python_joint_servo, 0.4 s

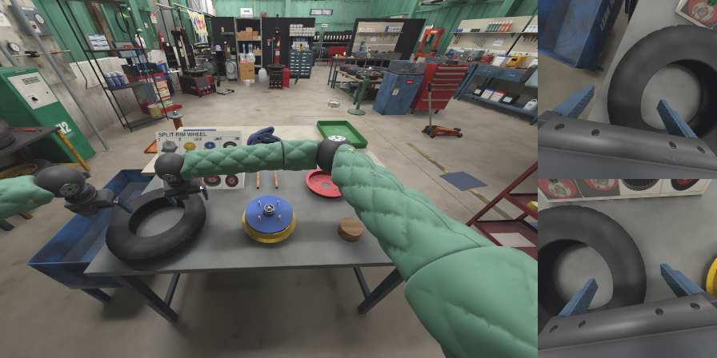R joints 83 3 -93 98 -115 86 -95, 662 288 910, 29 6 -96, 21 -98 0, 110. L joints 73 90 -84 123 -109 70 49, 604 560 910, 28 6 -96, 20 -98 0, 110. Torso joints 656. Base. Camera 146 4 1426, 77 -4 -63, -5 -100 1
right.servo_j([1.445, 0.045, -1.615, 1.712, -2.006, 1.507, -1.662])
right.gripper.move(0.110)
left.servo_j([1.276, 1.570, -1.464, 2.149, -1.906, 1.214, 0.851])
left.gripper.move(0.110)
torso.move(0.656)
base.move(0.000, 0.000, 0.000)

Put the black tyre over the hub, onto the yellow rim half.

right.servo_j([1.392, 0.043, -1.652, 1.689, -2.065, 1.470, -1.664])
left.servo_j([1.214, 1.550, -1.502, 2.125, -1.977, 1.127, 0.882])
torso.move(0.657)
